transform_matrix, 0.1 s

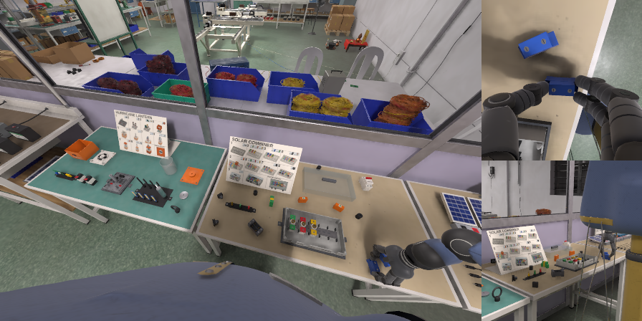R 373 -553 46, 0 0 -100, -99 -11 0, 39, tips 0 -31 176, 15 31 178, -15 31 178. Base. Camera 128 9 905, 62 16 -76, 24 -97 -1
matrix: 0.114 -0.993 0.000 0.373 -0.993 -0.114 -0.002 -0.553 0.002 0.000 -1.000 0.046; gripper: 0.039; thumb: 0.000 -0.031 0.176; index: 0.015 0.031 0.178; middle: -0.015 0.031 0.178
base: 0.000 0.000 0.000

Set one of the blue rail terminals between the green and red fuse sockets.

matrix: 0.114 -0.993 0.001 0.373 -0.993 -0.114 -0.001 -0.553 0.001 -0.001 -1.000 0.051; gripper: 0.025; thumb: 0.000 -0.023 0.174; index: 0.015 0.024 0.176; middle: -0.015 0.024 0.176
